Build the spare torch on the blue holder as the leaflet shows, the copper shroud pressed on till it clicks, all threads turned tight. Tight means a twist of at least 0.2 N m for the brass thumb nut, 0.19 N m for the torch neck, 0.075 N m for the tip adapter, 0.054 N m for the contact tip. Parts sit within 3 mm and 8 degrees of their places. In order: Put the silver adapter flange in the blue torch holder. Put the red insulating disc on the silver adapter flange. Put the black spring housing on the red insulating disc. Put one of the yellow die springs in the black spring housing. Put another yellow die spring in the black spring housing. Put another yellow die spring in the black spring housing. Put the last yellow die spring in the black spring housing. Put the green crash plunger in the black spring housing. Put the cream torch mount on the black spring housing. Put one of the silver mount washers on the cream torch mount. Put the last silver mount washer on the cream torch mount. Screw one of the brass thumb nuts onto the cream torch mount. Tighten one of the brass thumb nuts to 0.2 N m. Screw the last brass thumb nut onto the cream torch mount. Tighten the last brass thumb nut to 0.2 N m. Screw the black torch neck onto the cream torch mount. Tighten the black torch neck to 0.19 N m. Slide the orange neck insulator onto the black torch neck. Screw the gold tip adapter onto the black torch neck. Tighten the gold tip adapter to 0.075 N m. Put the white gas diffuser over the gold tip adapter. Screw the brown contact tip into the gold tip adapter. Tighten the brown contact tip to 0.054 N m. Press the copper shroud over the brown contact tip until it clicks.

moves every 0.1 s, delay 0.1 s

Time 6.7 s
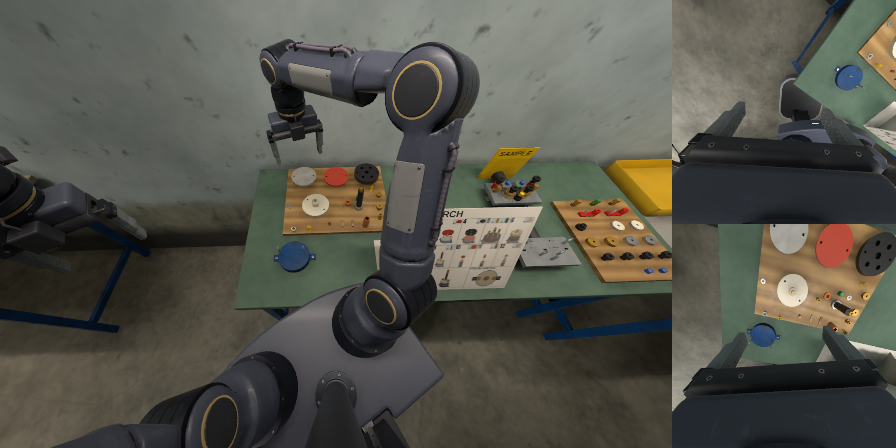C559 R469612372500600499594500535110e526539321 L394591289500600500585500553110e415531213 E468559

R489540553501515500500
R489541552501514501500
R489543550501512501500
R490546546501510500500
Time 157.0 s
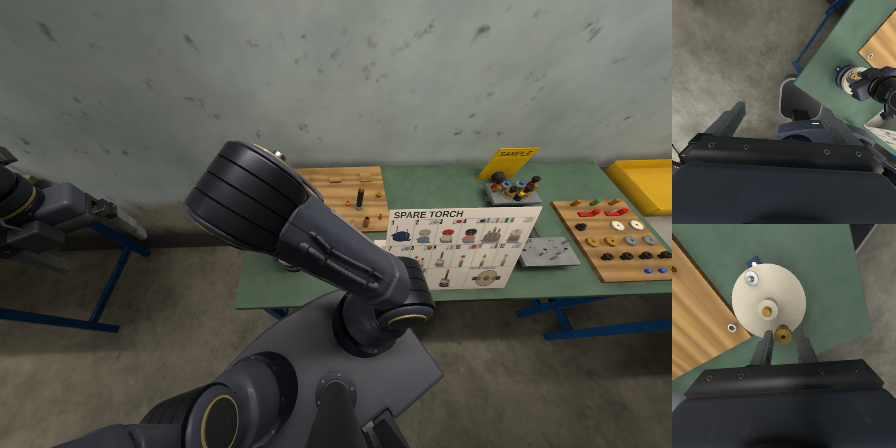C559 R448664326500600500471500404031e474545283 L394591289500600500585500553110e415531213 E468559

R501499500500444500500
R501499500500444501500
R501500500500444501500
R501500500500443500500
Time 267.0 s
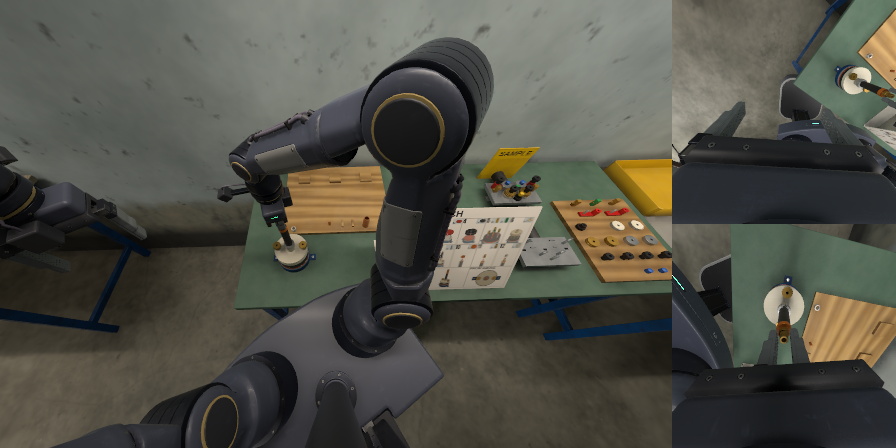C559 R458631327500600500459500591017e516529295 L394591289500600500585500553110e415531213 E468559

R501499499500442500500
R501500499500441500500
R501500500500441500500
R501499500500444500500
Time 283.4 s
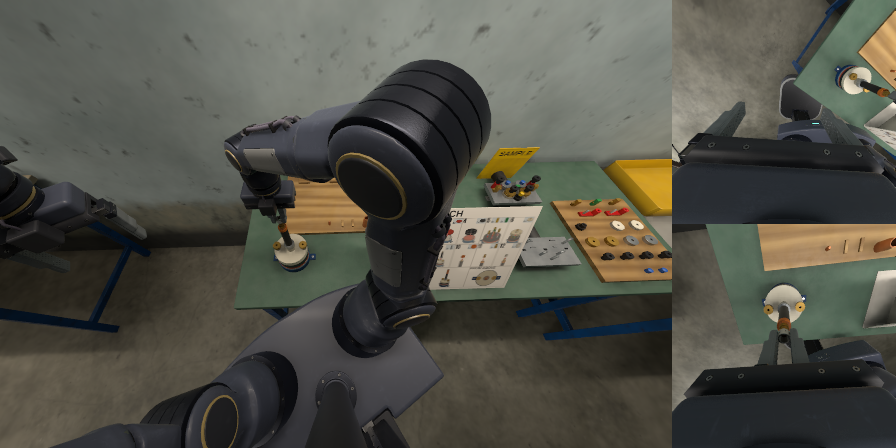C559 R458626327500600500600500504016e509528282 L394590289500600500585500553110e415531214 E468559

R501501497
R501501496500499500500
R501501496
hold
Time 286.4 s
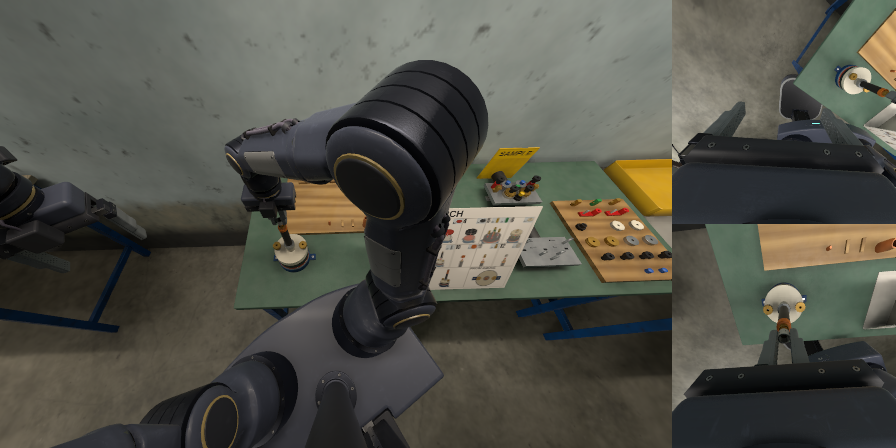C559 R458627326500600500600500504016e509528282 L394590289500600500585500553110e415531213 E468559

R501504499
R501504499
R501504499
R501505499
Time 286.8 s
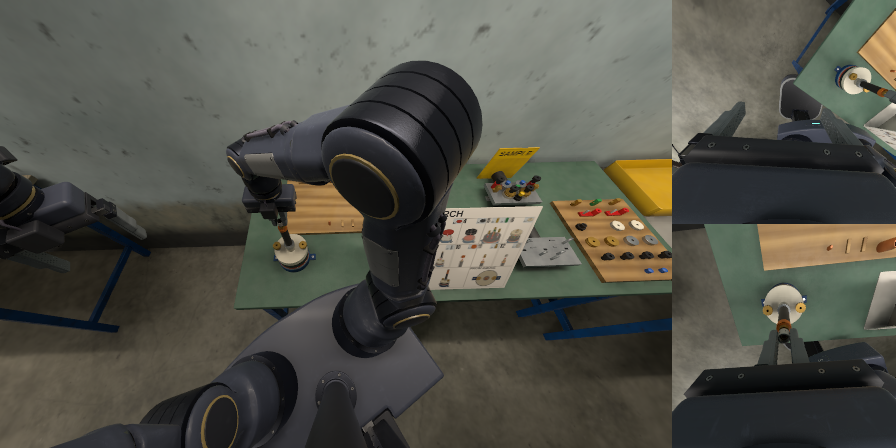C559 R458629326500600500600500504016e508528282 L394590289500600500585500553110e415531213 E468559

R501504499
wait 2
R501500499500500500510
R501500499500500500509
hold
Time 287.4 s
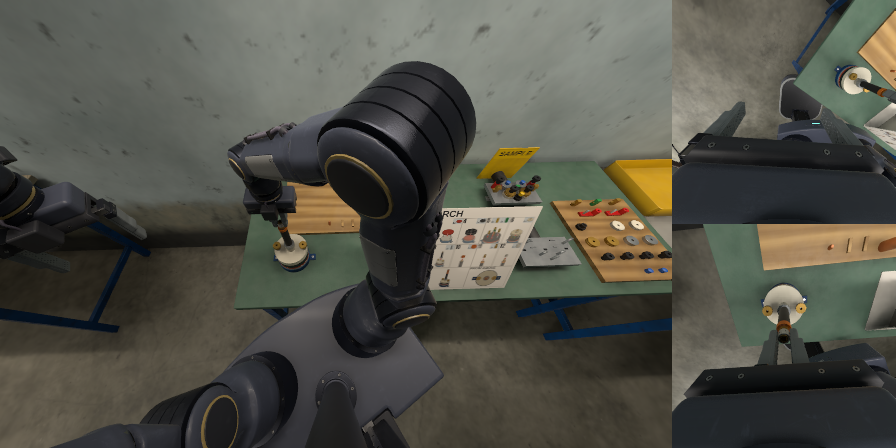C559 R458630326500600500600500504016e507529282 L394590289500600500585500553110e415531213 E468559

hold
hold
hold
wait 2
R501491499
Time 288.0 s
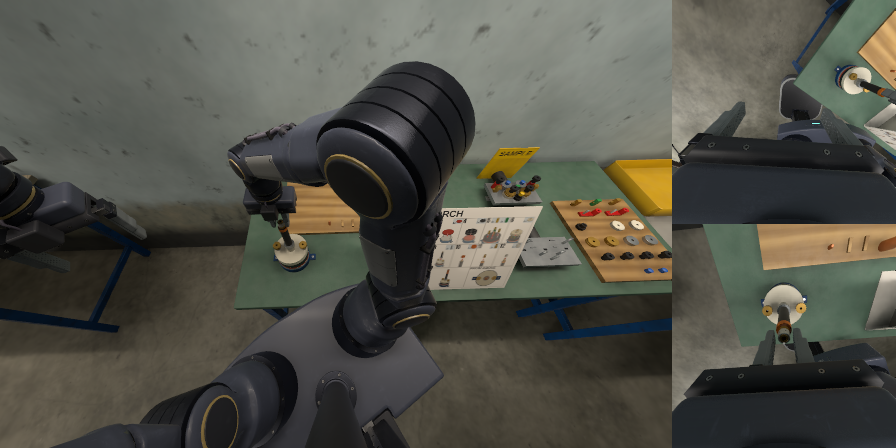C559 R458630326500600500600500504025e507529282 L394590289500600500585500553110e415531213 E468559

R502482500
R507480506
R515486514500500500497
R527498527
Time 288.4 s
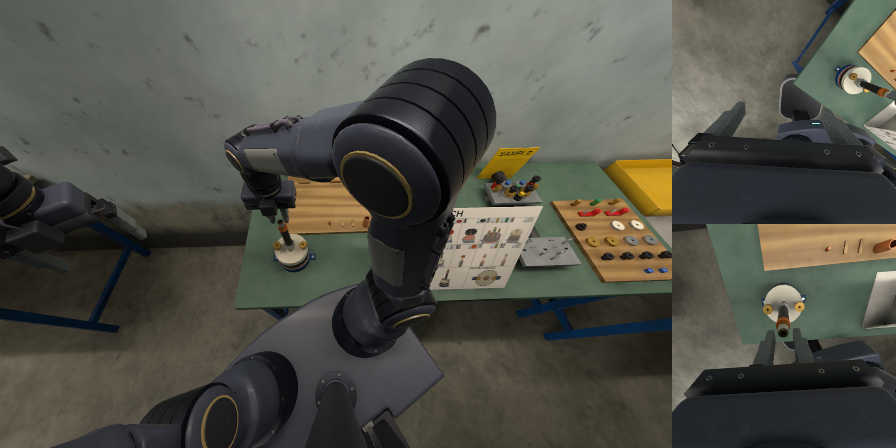C559 R459625327500600500600500504025e511528282 L394590289500600500585500553110e415531214 E468559

R536511538
R543520544
R544524544
R543530542
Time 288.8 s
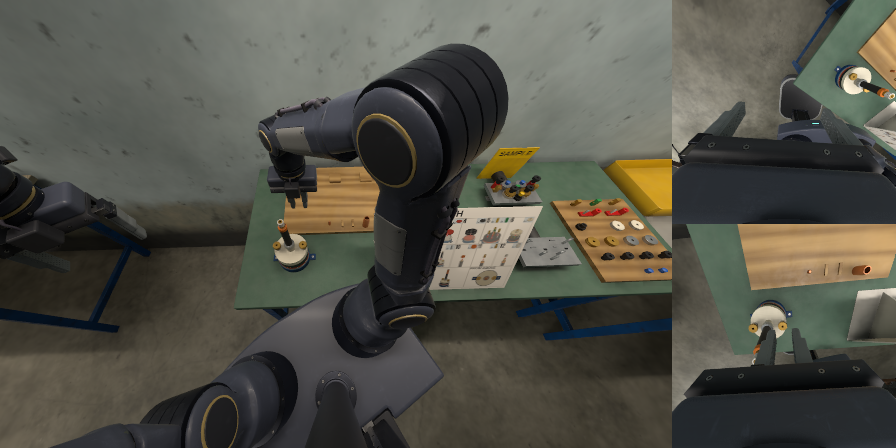C559 R472628342500600500600500505022e514528290 L394590289500600500585500553110e415531213 E468559

R538537538
R528549528e477516536
R517559517e472521539
R507563507e472526539
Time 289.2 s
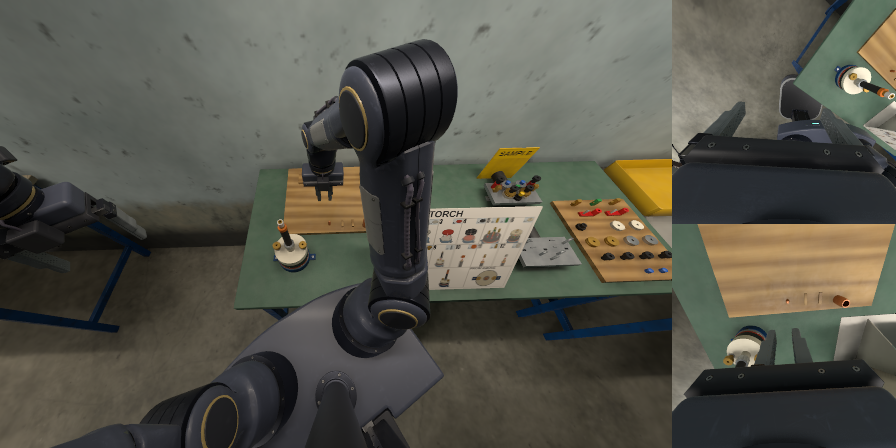C559 R488644358500600499600500505022e508533304 L394590289500600500585500553110e415531213 E468559

R502561501e476528538
R501551498e482526532
R500538498e488521525
R500525498e492516517
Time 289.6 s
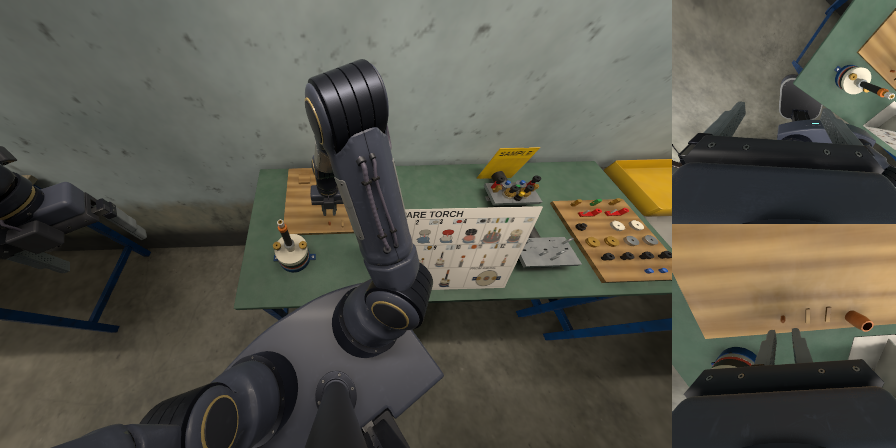C559 R490667360501600499600499505022e499544319 L394590289500600500585500553110e415531213 E468559

R499514499
R500507499
hold
hold
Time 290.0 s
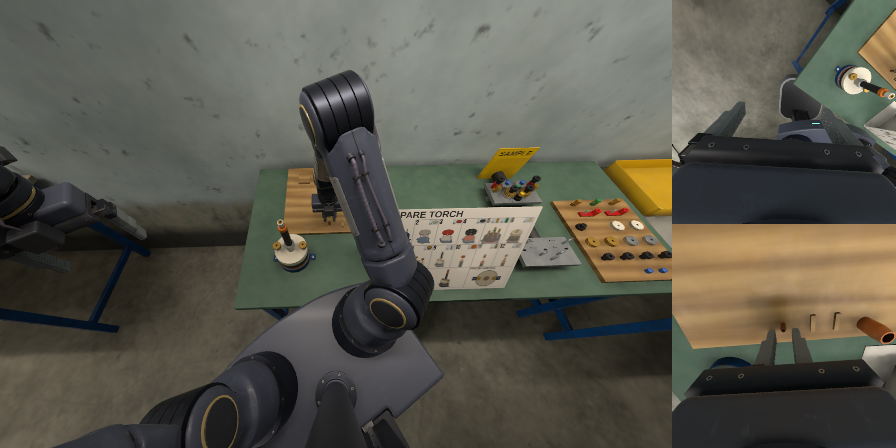C559 R490677359500600500600500505022e496549324 L394590288500600500585500553110e415531213 E468559

hold
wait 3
R500509500
R500518500
R500518500
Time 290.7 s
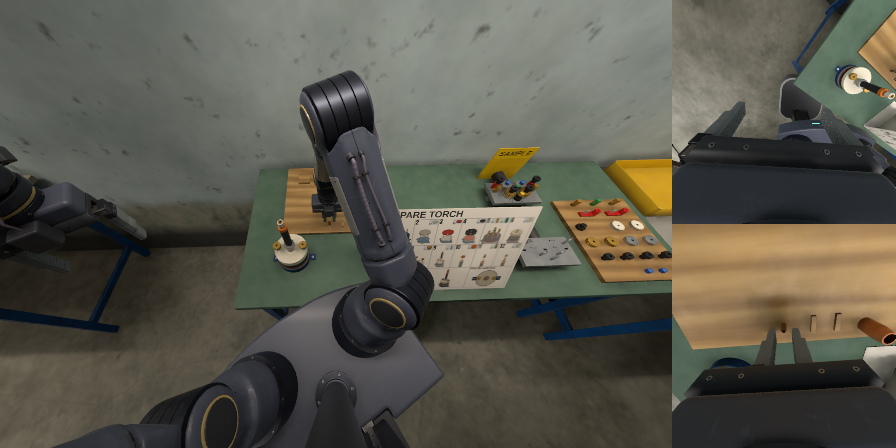C559 R489679360500600500600500505022e496550326 L394590289500600500585500553110e415531213 E468559

R500513500
R500506499
hold
hold
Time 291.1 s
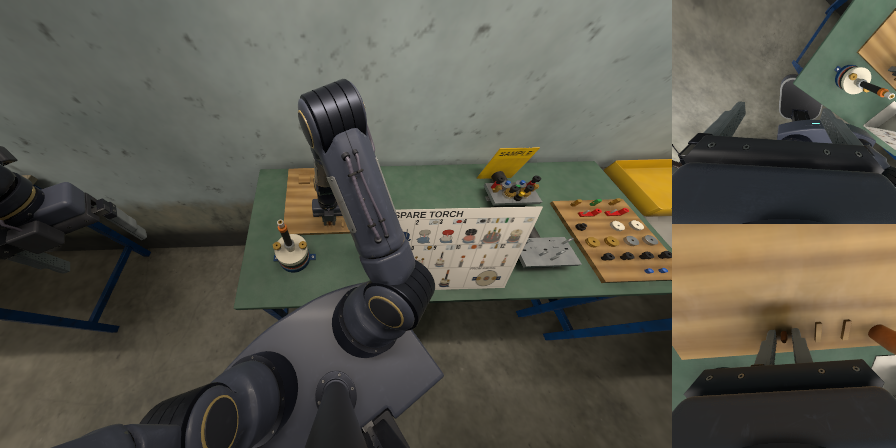C559 R489685360500600500600500504022e494554329 L394590289500600500585500553110e415531213 E468559

R501500499500500500478
hold
hold
hold
hold
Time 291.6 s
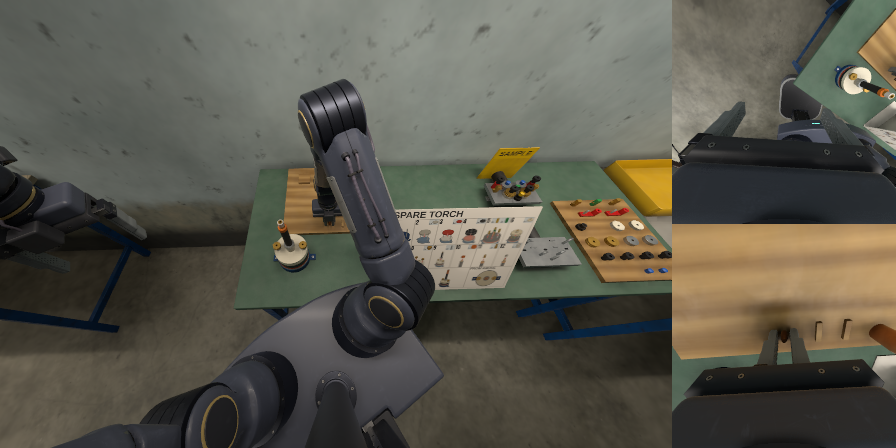C559 R489685360500600500600500504010e494554329 L394590289500600500585500553110e415531213 E468559

hold
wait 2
R501486500500494501500
R501471500500485501500
R500460499500471500500
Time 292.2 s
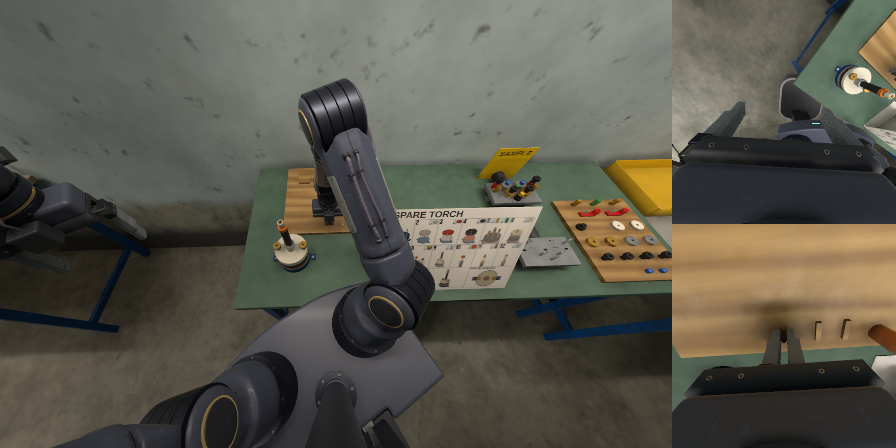C559 R490683359500600500600500508008e496552328 L394591288500600500585500553110e415531213 E468559

R500456499500459499500
R501457500500453500500
R501461500500451500500
R501465500500452500500
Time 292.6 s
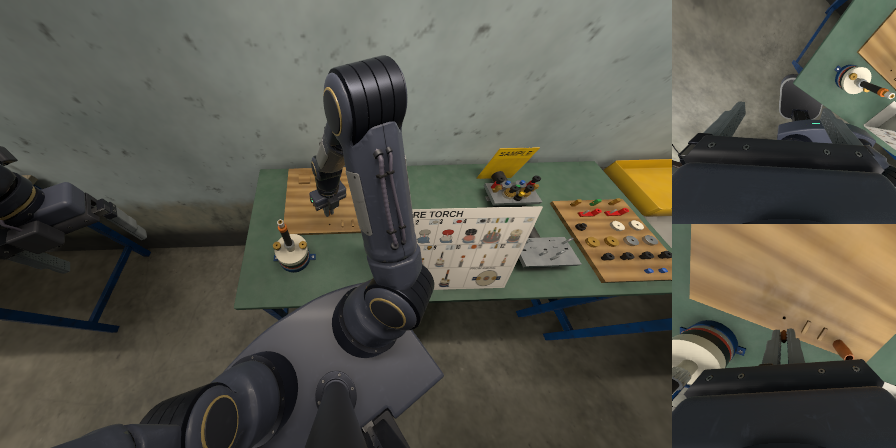C559 R489665360500600500581500559008e507541320 L394591289500600500585500553110e415531213 E468559

R500466499500452500500
R500467499500450500500e526490487
R501468499500451500500
R499469498500451500500
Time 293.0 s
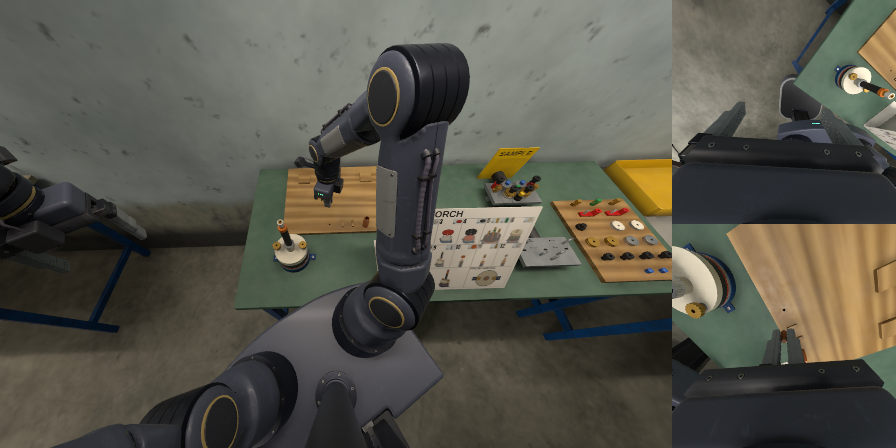C559 R489651360500600500523500597008e520535315 L394590289500600500585500553110e415531213 E468559

R497470496501451500500
R495473493501451500500
R492473490500450500500
R489476488500452499500
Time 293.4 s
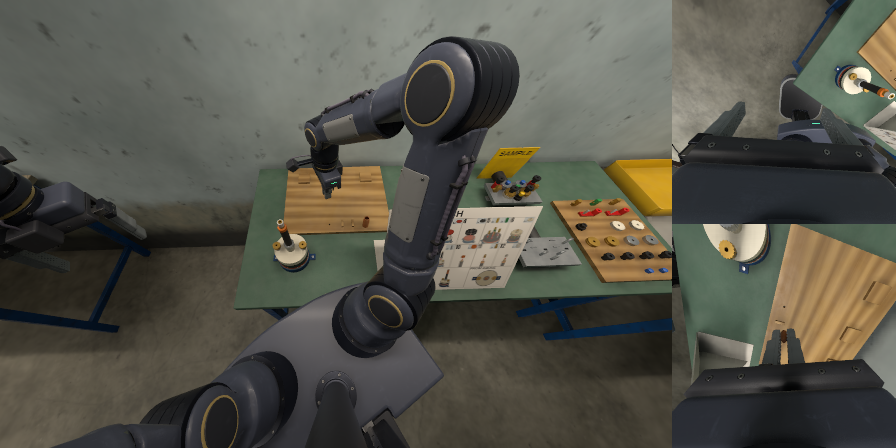C559 R488639359500600500460500592008e530533310 L394590289500600500585500553110e415531213 E468559

R487479485500452499500
R484483482500452500500
R482487480500452500500
R481489478500451500500
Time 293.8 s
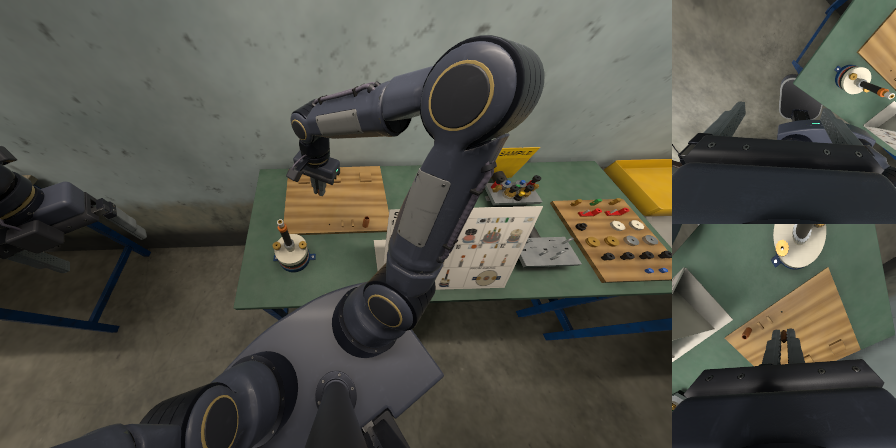C559 R482629352500600500406500535008e534532307 L394590289500600500585500553110e415531213 E468559

R479491476499451500500
R478492475499451500500
R477492474500452500500
R475491472500452501500
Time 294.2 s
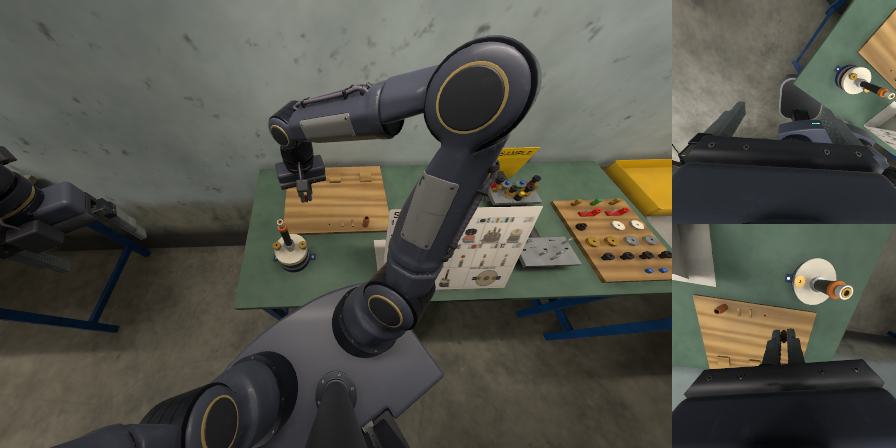C559 R473625343501600500407500464008e534532307 L394590289500600500585500553110e415531213 E468559

R473491470500454500500e490499500
R474493471500461500500
R479495476500471500500
R486499484499483500500
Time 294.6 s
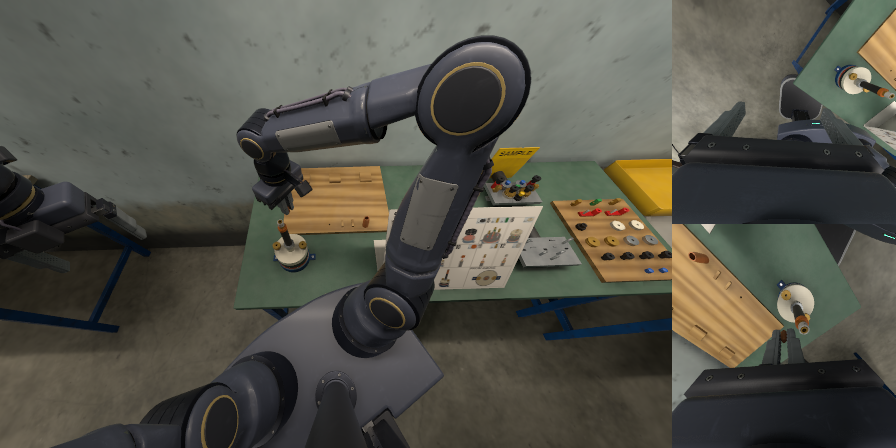C559 R464622332500600501443501418008e530532307 L394590289500600500585500553110e415531213 E468559

R493503491499494500500
R498503496500499501500
R500501498
hold
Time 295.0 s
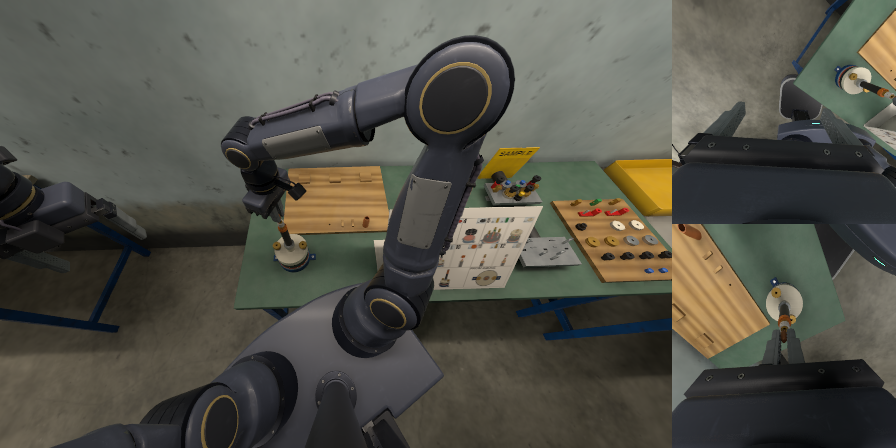C559 R458622327500600500462500408008e528532308 L394590289500600500585500553110e415531213 E468559

hold
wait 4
R500501499
R500502499
R501503499
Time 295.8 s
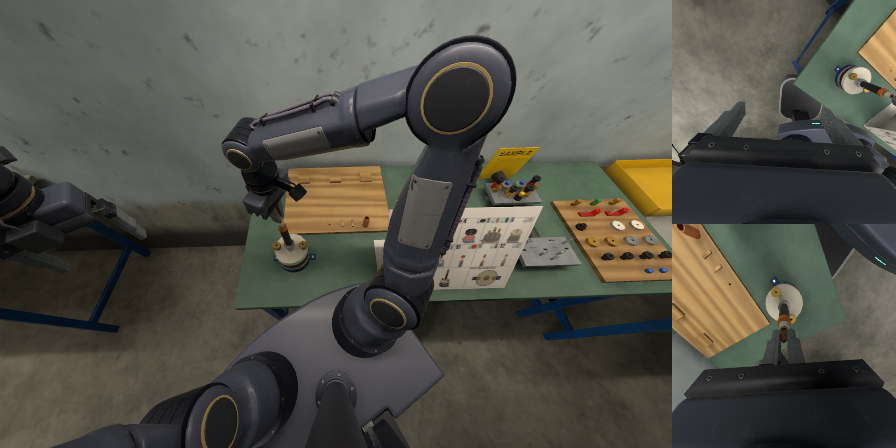C559 R458623327500600500461500408008e528532308 L394590289500600500585500553110e415531213 E468559

R501503500
R501503500
R501503499
R501504499
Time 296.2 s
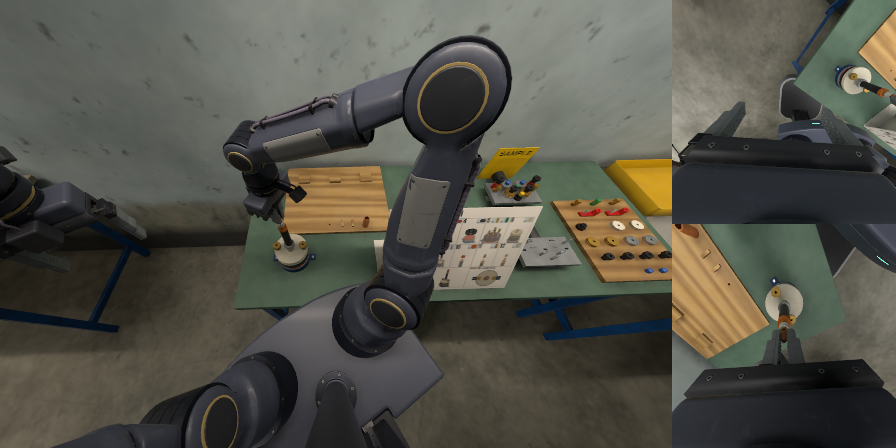C559 R458624327500600500462500408008e527532309 L394590289500600500585500553110e415531213 E468559

R501503499
R501499499
hold
hold
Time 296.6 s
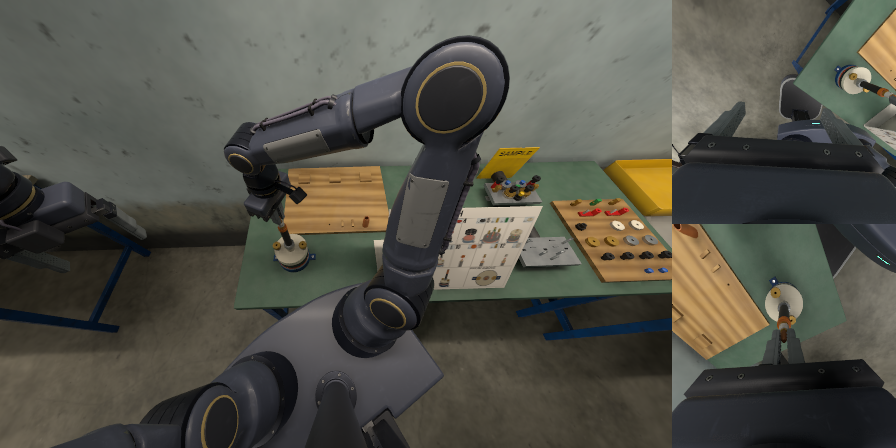C559 R458625327500600500461500408008e527532309 L394590289500600500585500553110e415531213 E468559

hold
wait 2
R500500500500518500500
R500500500500537500500
R501500500500550500500
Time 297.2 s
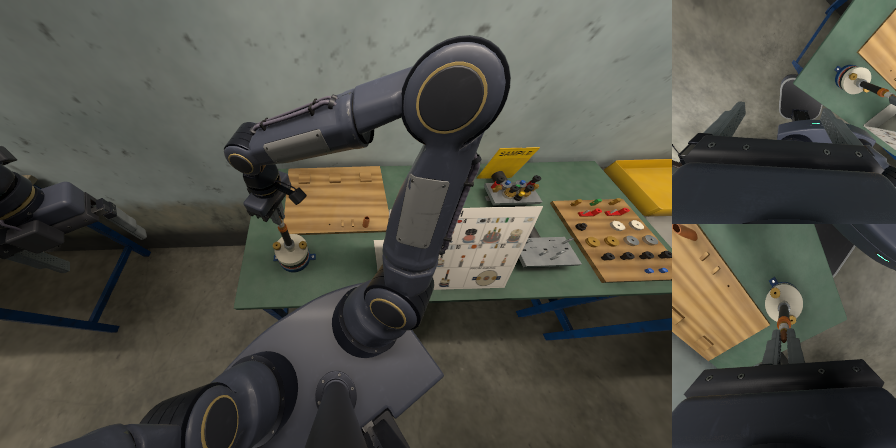C559 R458625326500600500459500409008e527532308 L394590289500600500585500553110e415531213 E468559

R501500500500555500500
R501500500500557500500
R501500499500559500500
R501500499501560500500
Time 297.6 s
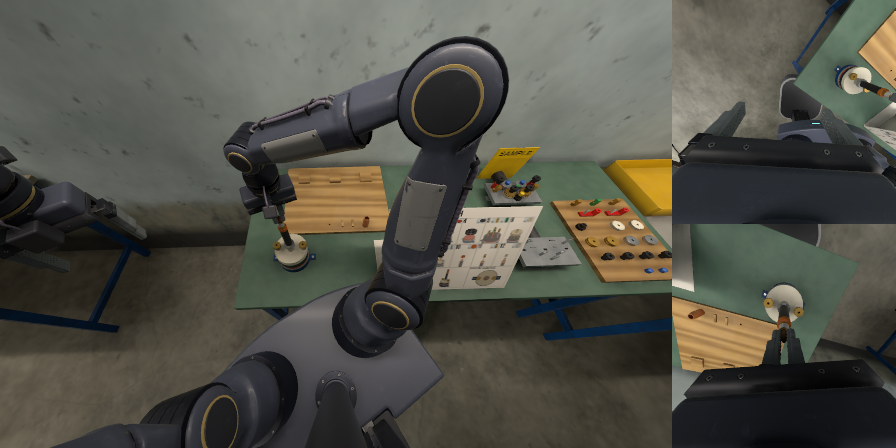C559 R458625327500600500405500470008e525531306 L394590289500600500585500553110e415531213 E468559

R501500499500560500500
R501500500500560500500
R501500500500558500500e494497490
R501500499500559500500
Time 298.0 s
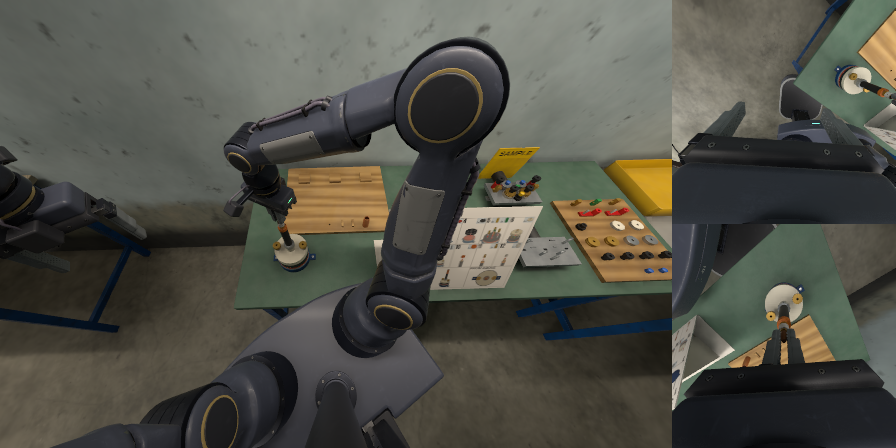C559 R458625327500600500410500544008e524530303 L394590289500600500585500553110e415531213 E468559

R500500499500560500500
R500500499500558500500
R501500499500559500500
R501500499500559501500
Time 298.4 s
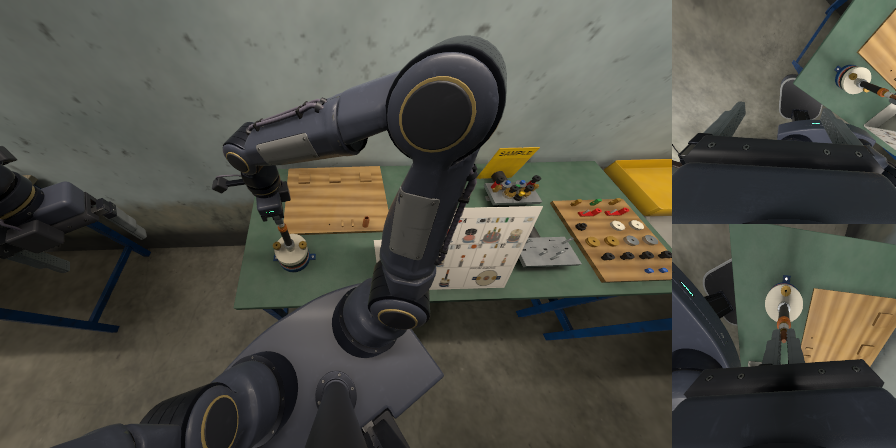C559 R458625327500600500475500597008e522529299 L394590289500600500585500553110e415531213 E468559

R501500500500559501500
R500500500500558500500
R500500499500558500500e491498488
R500501499500559500500
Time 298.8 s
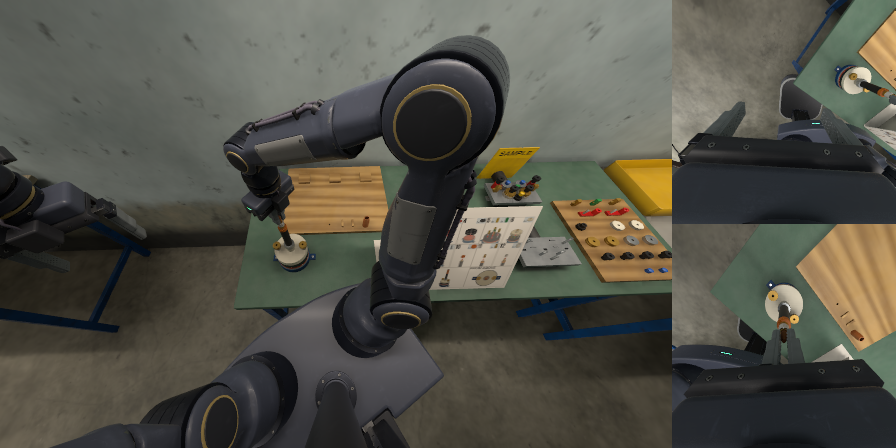C559 R458625327500600500557500582008e520529296 L394590289500600500585500553110e415531213 E468559

R501501499501559500500
R501501500500559500500
R501501500500560501500
R501501499501558500500
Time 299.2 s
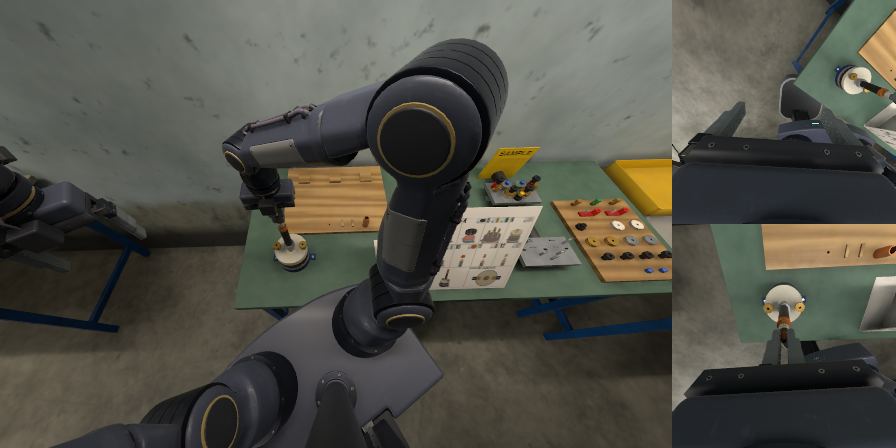C559 R458625327500600500600500509008e516528291 L394590289500600500585500553110e415531214 E468559

R501501499501558500500
R501501500500560500500e486500483
R501501500500558500500
R501501499500558500500
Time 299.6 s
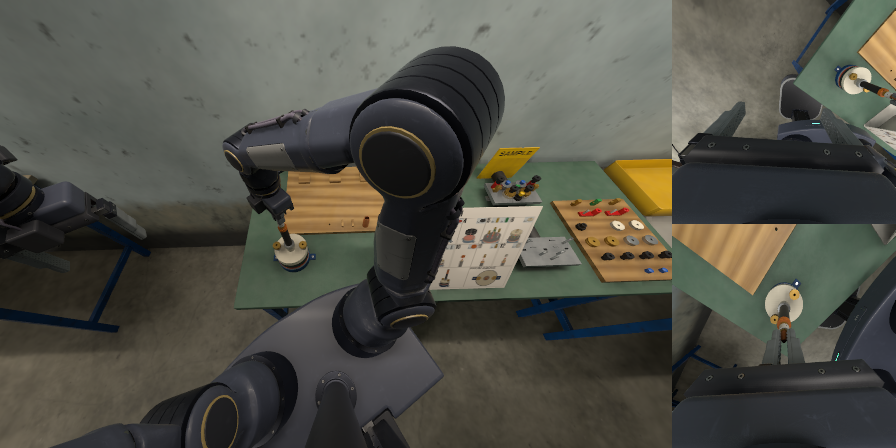C559 R458625327500600500563500422008e512528285 L394590289500600500585500553110e415531214 E468559

R501501499501558500500
R501501499500559500500
R501501499500559500500e477506476
R501501499500555500500e466512466
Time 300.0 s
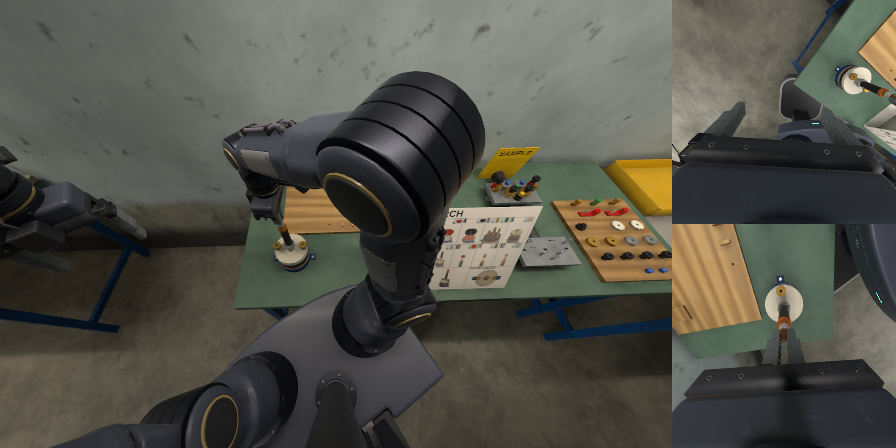C559 R458625327500600500494500400008e506529277 L394590289500600500585500553110e415531214 E468559

R501501499500547500500e458519461
R501501499501527500500
R501501499501510500500
hold
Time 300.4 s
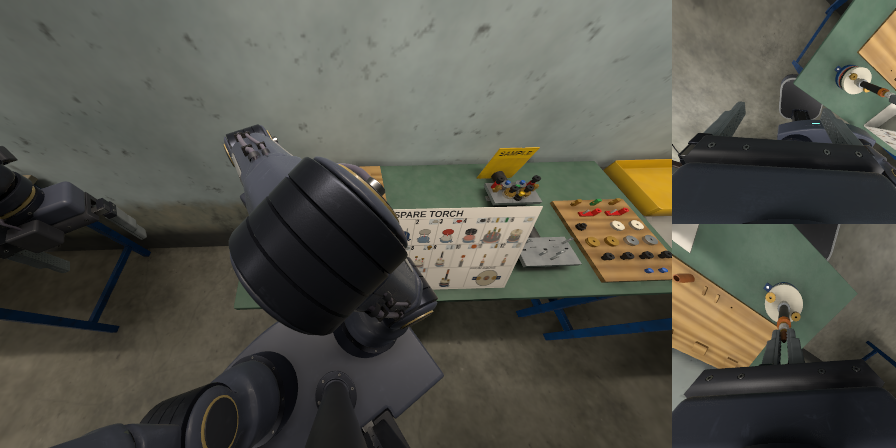C559 R458625327500600500427500431008e493534264 L394590289500600500585500553110e415531214 E468559

hold
R501501500500500500510
R501501500500500500507
hold
